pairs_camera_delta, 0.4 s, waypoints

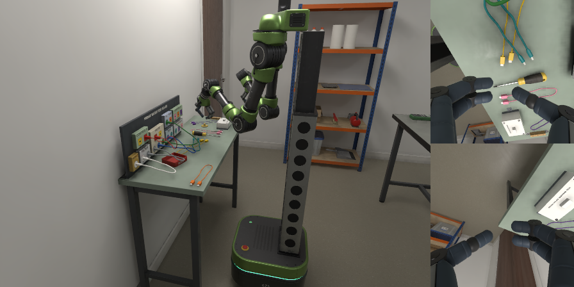R 256 -313 2096, -2 78 63, -96 17 -24, 26, tips 0 -22 130, 12 21 131, -12 21 131. L -64 -163 1794, 8 89 45, -79 -22 57, 27, tips 0 22 129, 12 -21 131, -12 -21 130. Base. Camera 1544, 0 -93 -37

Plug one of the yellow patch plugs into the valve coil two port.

R: position x=-1 y=+0 z=-2 rotation rx=+0.1 ry=+0.0 rz=+0.0 thumb thumb_x=+0 thumb_y=+0 thumb_z=+0 index index_x=+0 index_y=+0 index_z=+0 middle middle_x=+0 middle_y=+1 middle_z=+0 | L: position x=-1 y=+0 z=-2 rotation rx=+0.1 ry=+0.0 rz=+0.0 grip=+1 thumb thumb_x=+0 thumb_y=+1 thumb_z=+1 index index_x=+0 index_y=-1 index_z=+0 middle middle_x=+0 middle_y=+0 middle_z=+0 | base forward=+0 left=-9 turn_left=+0.0
